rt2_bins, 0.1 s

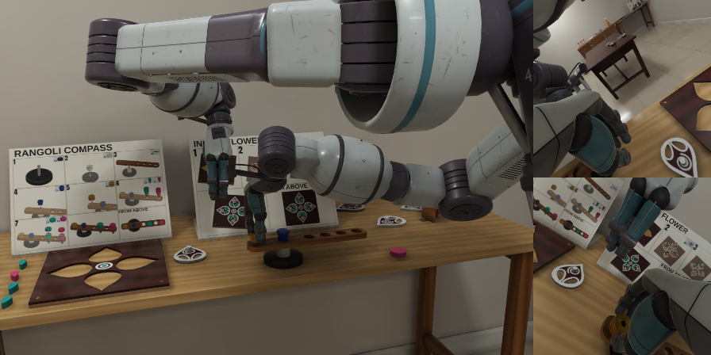R 559 282 89, 1 1 -100, 100 0 1, 28, tips 21 34 152, 33 82 154, 8 83 154. L 652 366 174, 0 0 -100, 100 0 0, 8, tips 21 -44 153, 34 -72 155, 9 -72 154. Base. Camera -558 493 514, 95 -20 -25, -21 -98 -2

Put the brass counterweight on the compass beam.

0 128 128 126 128 128 128 227 128 128 128 128 128 128 128 128 128 128 128 128 128 128 128 238 128 128 128 128 128 128 128 128 128 128 128 128
